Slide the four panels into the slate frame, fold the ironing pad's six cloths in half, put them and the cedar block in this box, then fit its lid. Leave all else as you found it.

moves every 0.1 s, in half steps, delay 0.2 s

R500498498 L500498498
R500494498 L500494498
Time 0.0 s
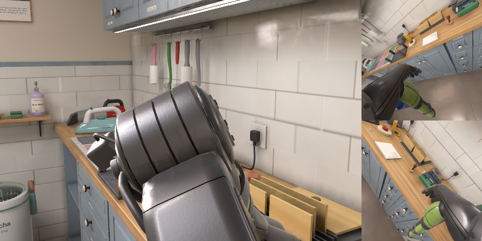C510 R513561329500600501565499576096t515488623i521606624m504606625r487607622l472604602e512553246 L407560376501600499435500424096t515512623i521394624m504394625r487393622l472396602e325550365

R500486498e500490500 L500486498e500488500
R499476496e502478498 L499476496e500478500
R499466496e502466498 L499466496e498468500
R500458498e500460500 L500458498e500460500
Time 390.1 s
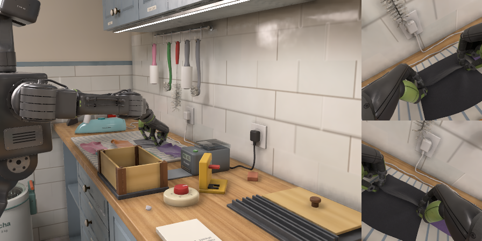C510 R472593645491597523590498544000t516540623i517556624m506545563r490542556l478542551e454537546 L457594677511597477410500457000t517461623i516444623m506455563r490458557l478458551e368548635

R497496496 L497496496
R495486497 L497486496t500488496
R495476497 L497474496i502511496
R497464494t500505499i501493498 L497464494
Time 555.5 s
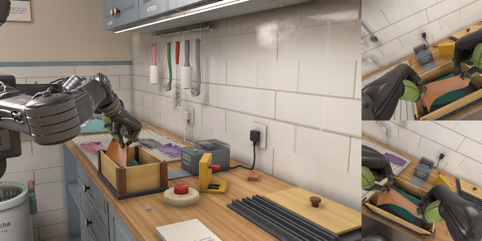C510 R455564518483595525589504545000t515540623i518553624m507545563r490543556l478542551e436527419 L445564545522595477411509455000t516460623i516446624m507455563r490457556l478458551e380530615

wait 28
R496500501 L496500501
R494504499 L494504499498500500500
R491508497 L492508499498500502500
R491512497498500500500 L491512497e500502500
R489516498 L489516498e500500500
R489520498498500502500 L489518498498502502500e500508498
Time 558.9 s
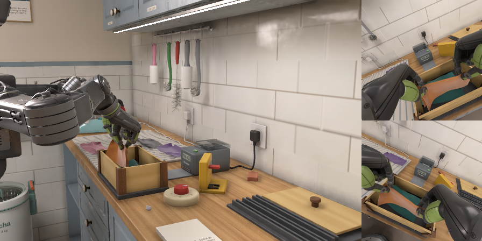C510 R454566517483596524589504545000t515540623i518553624m507545563r490543556l478542551e436527418 L444566544521595476411508455000t516460623i516446624m507455563r490457556l478458551e380531615

R489522498 L489520498
R492518499 L492516499498500502500
R494520501500500498500 L494516501
R496514503 L496512501498500502500
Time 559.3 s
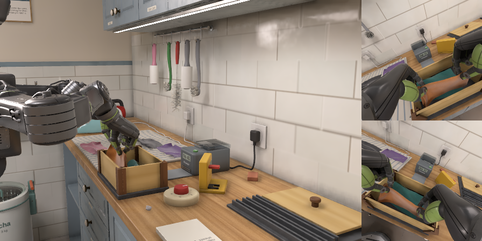C510 R452572517482595524589506545000t515540623i518553624m507545563r490543556l478542551e435527418 L442571544519595475410506456000t516460623i516446624m507455563r490457556l478458551e380534616

R496510503500500498500 L496510501
R498506500 L496506501
R498502500
hold
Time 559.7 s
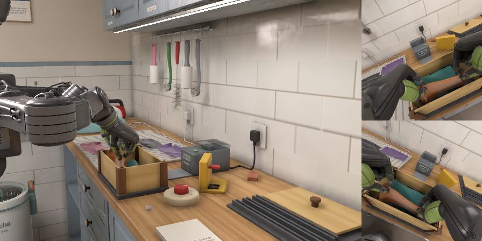C510 R452574517483596524589505545000t515540623i518553624m507545563r490543556l478542551e436528418 L442573544518595475410505456000t516460623i516446624m507455563r490457556l478458551e379535616

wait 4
R498500502500500498500 L498500502
R501504504499500496500 L498500502500500498500
R503506504501500494500 L501502504
R503506506501500494500 L501504504500500498500
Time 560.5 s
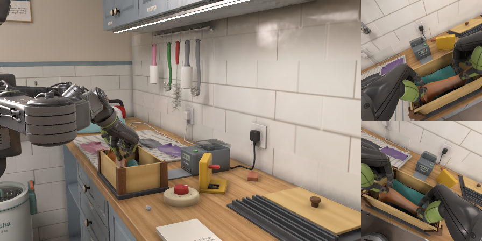C510 R453574517484596524589504544000t515540623i518553624m507545563r490543556l478542551e436528418 L442573544518595475410505456000t516460623i516446624m507455563r490457556l478458551e379536616

R503504506501500494500 L501504504
R503504506501500494500 L500502502500500498500
R503506504501500496500 L500502502
R503506504501500496500 L501502504500500498500
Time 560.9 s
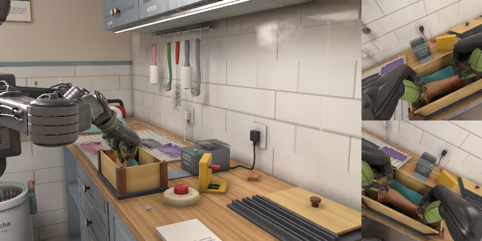C510 R454576519489596524590499545000t515540623i518553624m507545563r490543556l478542551e437529419 L443575545519595475410506456000t516460623i516446624m507455563r490457556l478458551e379536616

R505506503501500494500 L503502504
R505506503501500494500 L503502504500500498500
R503504506501500494500 L500502502
R503504506501500494500 L501502504500500498500
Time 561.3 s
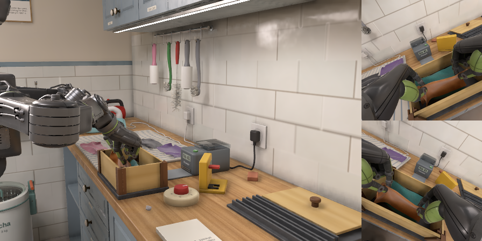C510 R456578519492596525589496545000t515540623i518553624m507545563r490543556l478542551e437529419 L444576545520595475410507456000t516460623i516446624m507455563r490457556l478458551e378537617

R503506504501500494500 L501502504499500496500
R503506504501500494500 L501504504
R503504506501500494500 L501502504
R505506505501502496500 L503502504502500498500
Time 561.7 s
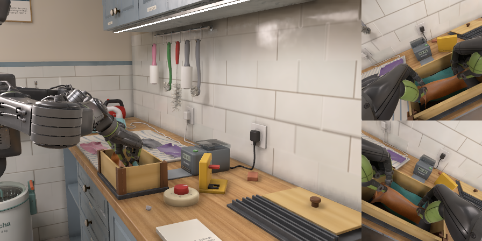C510 R457580520496597526589492545000t515540623i518553624m507545563r490543556l478542551e438530420 L445577546522594474411508456000t516460623i516446624m507455563r490457556l478458551e378538617

R505506503501502496500 L503502504
R505504503501500494500 L502502502500500498500
R503504506501500494500 L501500504
R503504506501500494500 L501500504499500496500
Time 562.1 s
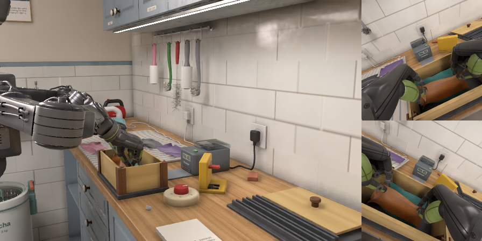C510 R459581521500596527589488544000t515540623i518553624m507545563r490543556l478542551e438531421 L446578547523594475411510456000t516460623i516446624m507455563r490457556l478458551e378539617

R503504506501500494500 L503500504
R505504505501500496500 L503500504502500498500
R505504505501500496500 L503500504502500498500
R505504505501500494500 L503500504
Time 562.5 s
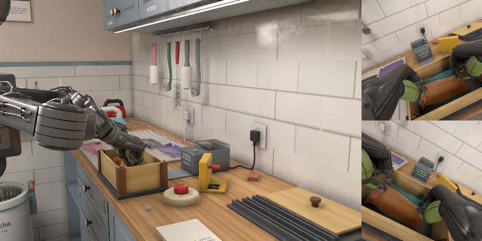C510 R460583522504596528588484544000t515540623i518553624m507545563r490543556l478542551e439531422 L447578547524594475411511456000t516460623i516446624m507455563r490457556l478458551e377540617

R503506506501500494500 L503500504499500496500
R503506504501500494500 L503500504
R505504505 L503500504e502494500
R505504505501502496500 L503500504502500498500
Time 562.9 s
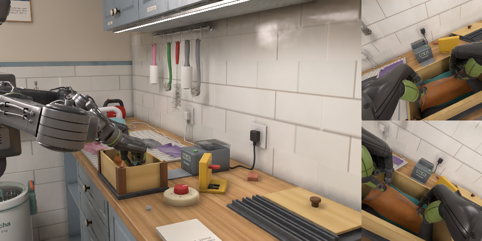C510 R462584523507596528588480544000t515540623i518553624m507545563r490543556l478542551e440532423 L448579548526593475411513456000t516460623i516446624m507455563r490457556l478458551e377540617

R505504505501502494500 L502500502501500496500
R505504503501500494500 L502500502
R505504503501500494500 L503500504500500498500
R503504504 L501500504500500498500
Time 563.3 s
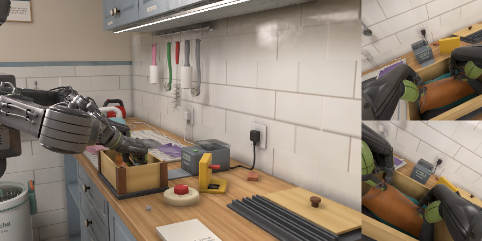C510 R464586524511595529587477543000t515540623i518553624m507545563r490543556l478542551e441534424 L450579548528593476411515456000t516460623i516446624m507455563r490457556l478458551e377540618

R501502504501500496500
R500500502 L498498502
hold
hold
